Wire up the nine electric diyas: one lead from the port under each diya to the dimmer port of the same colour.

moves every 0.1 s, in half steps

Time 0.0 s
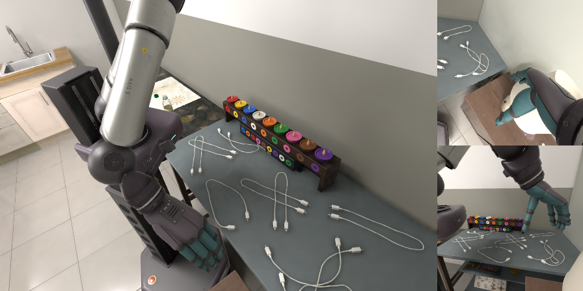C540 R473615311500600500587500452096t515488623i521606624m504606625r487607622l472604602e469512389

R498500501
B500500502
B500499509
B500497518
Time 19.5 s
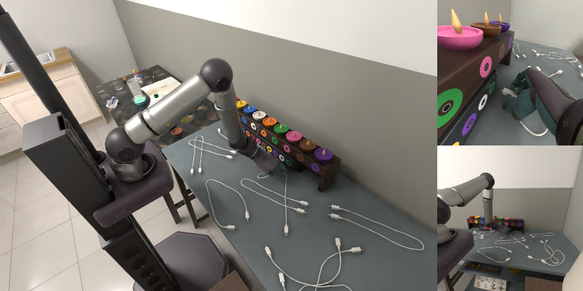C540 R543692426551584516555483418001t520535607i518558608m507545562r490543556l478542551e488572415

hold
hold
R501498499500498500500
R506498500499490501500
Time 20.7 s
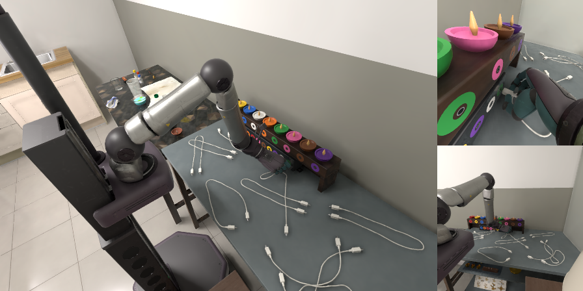C540 R548692429549585519561483423001t520535607i518558609m507545562r490543556l478542551e488572414

R506498506501512499500t499513492
R504498504t500516491i503485491
R503498503t501518489i504483489
Rt502521487i504481487
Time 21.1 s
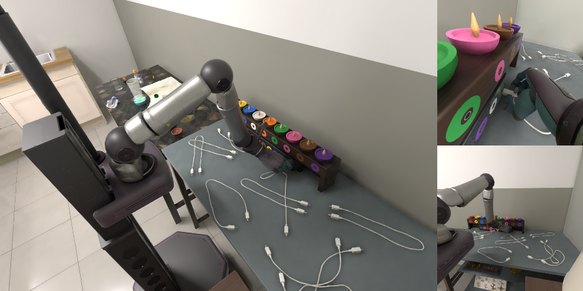C540 R548692429550585518557483420001t519535607i518558609m507545562r490543556l478542551e488573415

Rt503523485i505479485
Rt503525483i506477483
Rt503526481i506476481
hold
hold
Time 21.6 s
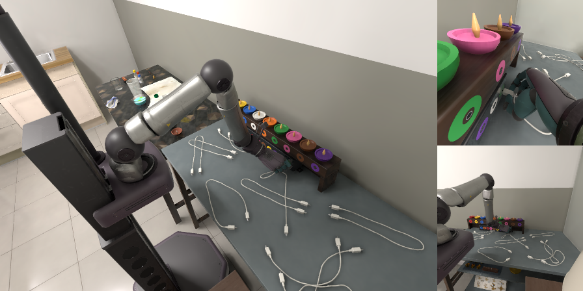C540 R548692430550585518557483420001t519535607i518558609m507545562r490543556l478542551e488573415

R504500502500506497500
R507500504500508497500
R510498507501508499500t502524483i505478483
R511498509t503526481i506476481
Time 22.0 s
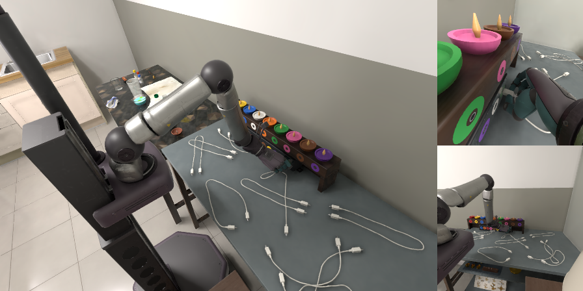C540 R549692430551584516555482418001t519535607i518558609m507545562r490543556l478542551e488574416

hold
hold
hold
R504498504
R501498501t503520487i505481487
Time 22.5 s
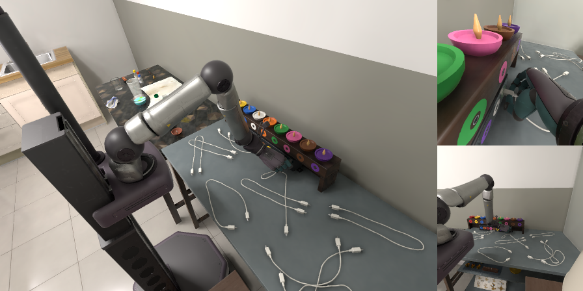C540 R549692430551584516554483417001t518535607i518558609m507545562r490543556l478542551e488574416

R500498500t501507496i502493496
R499498499t500499500i500501500
R496498498t500496500i500503500
R494496497t500495501i499505500
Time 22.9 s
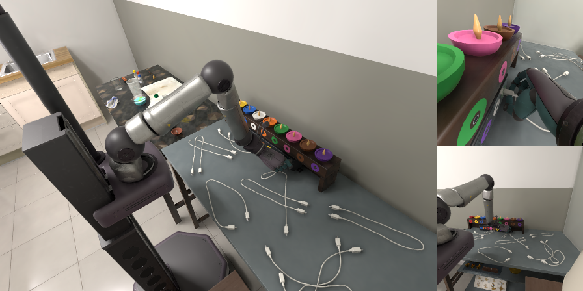C540 R549692430552584516554483417005t518533607i518561609m507545562r490543556l478542551e488574416

hold
R493496496t500499500m500500502r500499501l500499501
R494492494m500499506r500500503l501498504e502496493
R490486493t500500499i500500499m500499508r500499504e499490490
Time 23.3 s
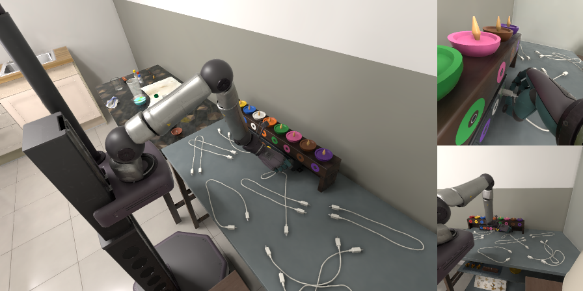C540 R549691430551584516554483417008t518531607i518563609m507544566r490543558l478541553e488573416

R481476485m500499507r500499503l501498505
R465464475500502500500m500500506r500497504l500500503
R443456457500508500500r500498504l500500503
R421454440501516501500r500498503l500500502
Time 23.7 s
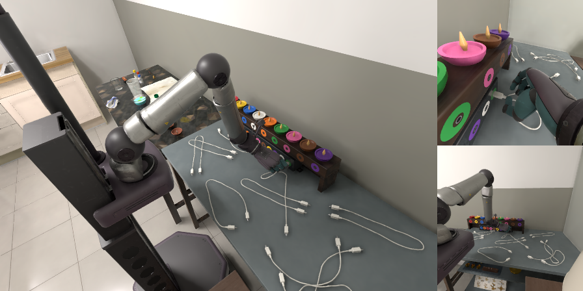C540 R542686425552584515552483416007t518531606i518563608m507543573r490540563l478540557e486567413

R403462421503526503500r500500502
R392470407506536503500r500500502
R387478398507544504500l501500501
R384484395508548503500
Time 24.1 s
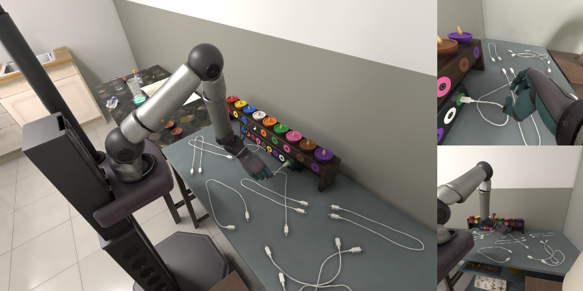C540 R528681412552585509538486408008t518531606i518563608m507544574r490540565l478540559e483559409

R383490394510550505500e493476463
R383496394508550503500l500499501e498484460
R383502394508550503500
R383508394508550503500
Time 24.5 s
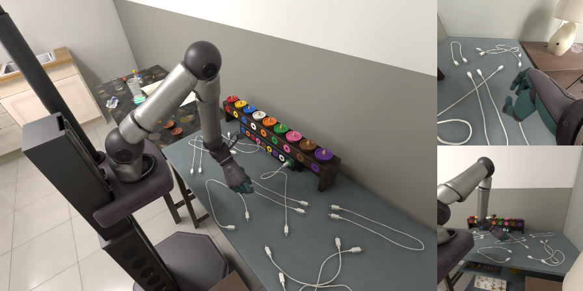C540 R506681393552585497508492401008t518531606i518563608m507544574r490540566l479539560e482556404

R383514394508550503500
R384518395510548502500
R387526398508548500500
R397532402508544500500e531538451
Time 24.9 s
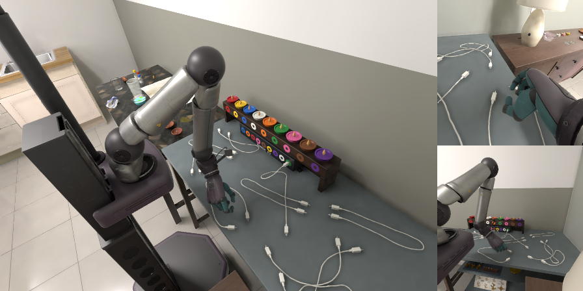C540 R488684375549586488481497402008t518531606i518563608m507544574r490540566l479539560e484557397

R422540420506536500500e537550454
R448546436506528500500
R476544460
R493536479
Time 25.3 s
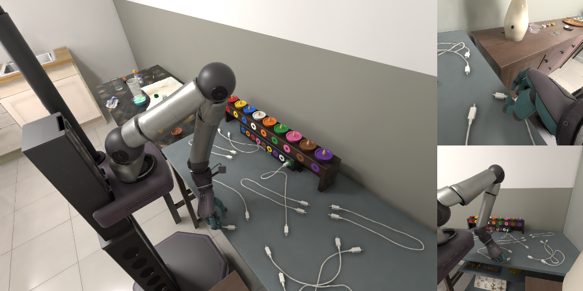C540 R480690366548586484467500406008t518531606i518563608m507544574r490540566l479539560e490565391

R502522490
hold
R499504499
hold
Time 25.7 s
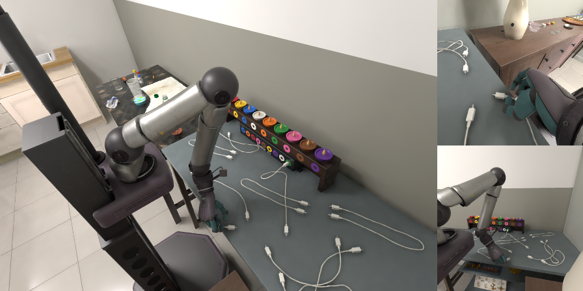C540 R480693365547587483466500406008t518531606i518563608m507544574r490540566l479539560e491568390

hold
hold
R503500497500496500500
R509502497500490500500
R516506496500484500500
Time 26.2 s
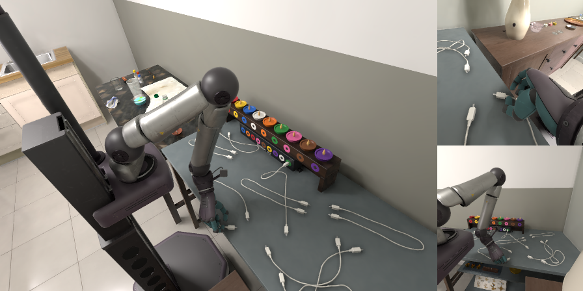C540 R481694365548587485469500405008t518531606i518563608m507544574r490540566l479539560e491569390

R520512495500482500500
R521520493500484500500
R520524495500486500500
R516526496
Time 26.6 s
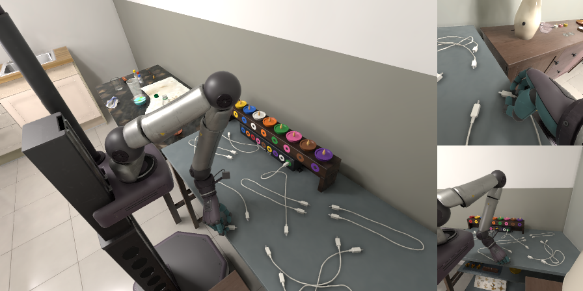C540 R484696364549587489477500403008t518531606i518563608m507544574r490540566l479539560e493572390

R510522496t500505500i501495500
R506518497
Ri501495500
Rt500498500i500499500
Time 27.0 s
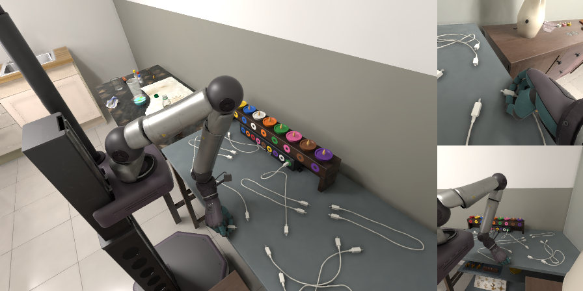C540 R486699364549587489479500402002t518535606i519559608m507544574r490540566l479539560e494575390

Rt501506496i501492496m500500499r500501499l500501498
Rt502516490i503484489m500500497r500500497l501500497
Rt503523485i505479484l501500497
R499496499t503522486i505479485m500500497r500500497l501501497
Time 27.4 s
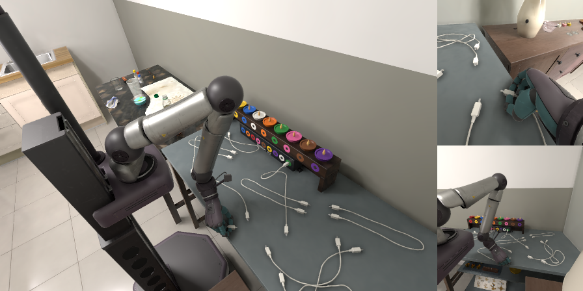C540 R486700364549587489479500402001t518535605i519559607m507544571r490540563l479539557e494575390

R499488501t503524485i505477484m500500497r500500497l501500497
R503470509499498499500m500500497r500500497l500500498
R508454520497492500500m500500497r500500497l500500498
R524446546496484501500
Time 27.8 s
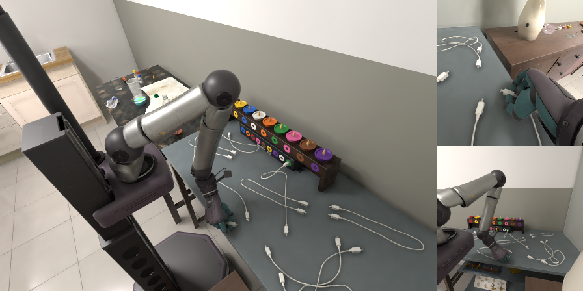C540 R487695366549587490481499402001t519535607i518558608m507544567r490540559l479540554e492571392

R543446572494474500500t502523483m500500497r500501498l500501498
R561454596493464498500
R573460612492458500500i506477482m500500497r500501498l500501498e467460559
R580470620490456498500
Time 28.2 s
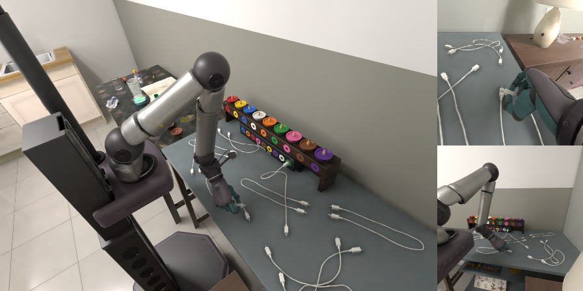C540 R497687382550586496501495400001t519535606i518558608m507544564r491541557l478541552e487562400

R584476624490454498500
R584484624490454498500m500501499r499501499l500501499
R584490627492452497500
R584496627490452495500
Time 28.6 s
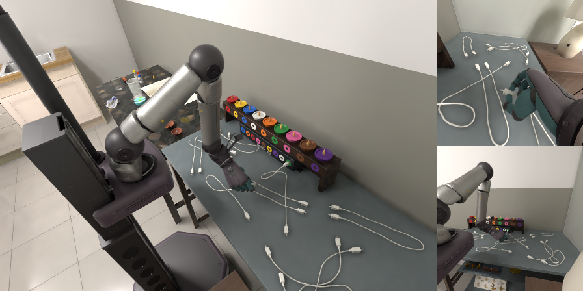C540 R511685402551586504526489404001t519535606i518558608m507545563r490542556l478542551e483560409

R586504625492454494500r500502500
R584510621492456494500
R583518614493460496500e507536537
R579524598496468496500
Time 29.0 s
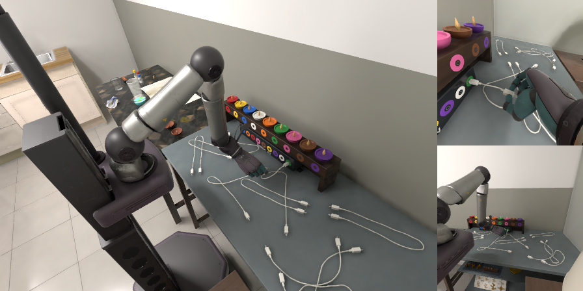C540 R525687423551585512548484414001t519535606i518558608m507545563r490543556l478542551e483563417

R574530581497478497500
R565528560
R555524544
R540516528
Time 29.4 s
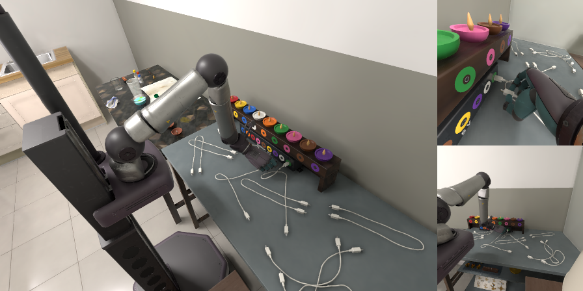C540 R536692433551585515554483418001t519535606i518558608m507545563r490543556l478542551e485570421

R526508516
R513502507
R506500503500498500500
hold
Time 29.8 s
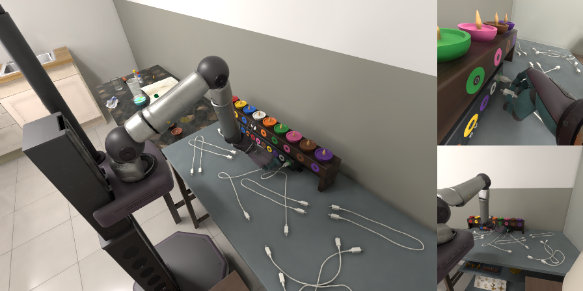C540 R538692435551585515554482418001t519535606i518558608m507545563r490543556l478542551e486572422

hold
R499498499
hold
R501498499500498500500t501523484
R508498503499492501500
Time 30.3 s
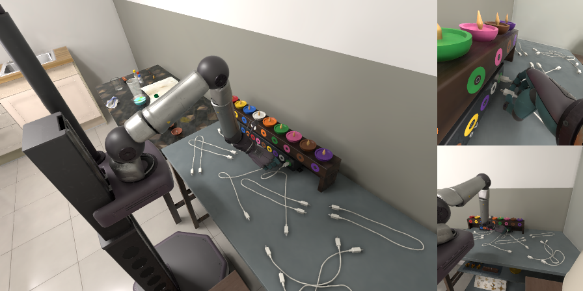C540 R539693435550585516555482419001t519535607i518558608m507545563r490543556l478542551e486572422

R514496506498490504500
R517496509
R517498509
R513498507500498500500
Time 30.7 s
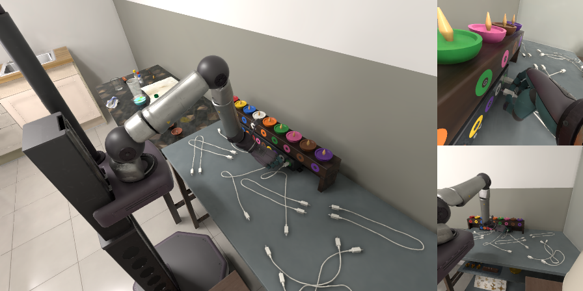C540 R541692436548586517559483421001t519535607i518558608m507545563r490543556l478542551e486572421

R511498506
R508498506500502500500
R507498504501506499500
R507500504501510499500
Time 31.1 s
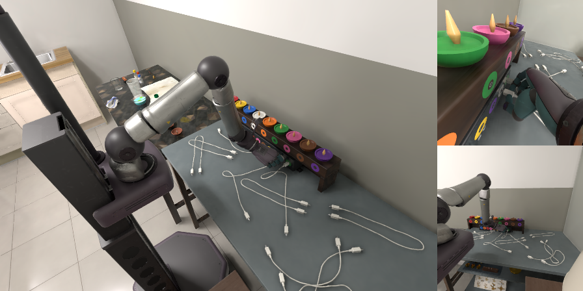C540 R543692438549586516557483420001t519535607i518558608m507545563r490543556l478542551e486572421

R504500504501510499500
hold
hold
Rt501523484i506476481
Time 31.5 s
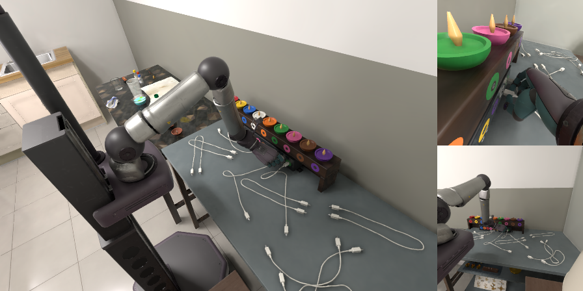C540 R543692438550585515554483418001t518535606i518558609m507545563r490543556l478542551e486573422

hold
hold
R506500503500504500500
R508500506501506499500
